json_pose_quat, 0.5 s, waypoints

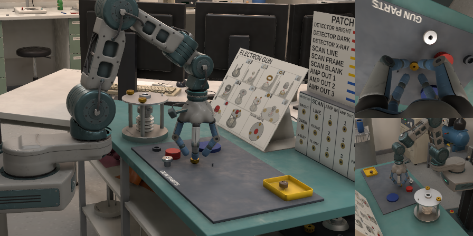R 531 95 49, 0 0 -100, 21 98 -1, 38, tips 0 -28 157, 27 0 157, 0 28 158, -28 0 157. Base. Camera 216 -1446 625, 16 94 -29, 99 -16 2
{"arm": {"position": [0.531, 0.095, 0.049], "rotation": [0.001, -0.108, -0.994, 0.002], "gripper": 0.038, "thumb": [0.000, -0.028, 0.157], "index": [0.027, 0.000, 0.157], "middle": [0.000, 0.028, 0.158], "ring": [-0.028, 0.000, 0.157]}, "base": [0.000, 0.000, 0.000]}

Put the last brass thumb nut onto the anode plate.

{"arm": {"position": [0.531, 0.095, 0.027], "rotation": [0.000, -0.108, -0.994, 0.002], "gripper": 0.039, "thumb": [0.000, -0.029, 0.157], "index": [0.028, 0.000, 0.157], "middle": [0.000, 0.029, 0.157]}}
